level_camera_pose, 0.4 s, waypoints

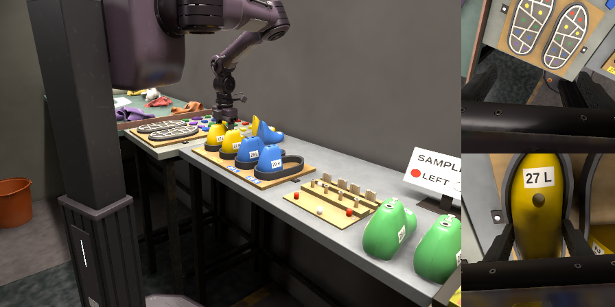R -24 377 1197, 0 100 0, 60 0 -80, 64. L -325 101 1411, 0 100 0, 83 0 -55, 110. Base. Camera 430, 0 35 94, 100 0 0
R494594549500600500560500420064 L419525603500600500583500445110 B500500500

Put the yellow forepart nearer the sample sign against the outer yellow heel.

R494594549501600500560500420079
